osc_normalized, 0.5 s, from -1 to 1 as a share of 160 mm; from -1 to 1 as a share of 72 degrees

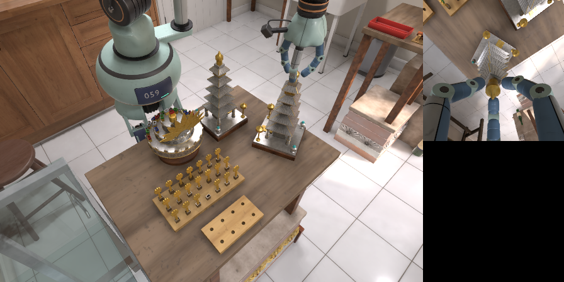R 472 264 260, 0 0 -100, -55 84 0, 30, tips 0 -23 146, 20 11 146, -20 12 147. Base. Camera 856 -201 655, -57 31 -76, 51 86 -3

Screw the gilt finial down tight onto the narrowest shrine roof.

[0.000, 0.000, 0.000, 0.000, 0.002, 0.827, 0.58, 0.000, 0.000, 0.000, 0.000, 0.000, 0.000, 0.000, 0.000, 0.000, 0.000, 0.000, 0.000]
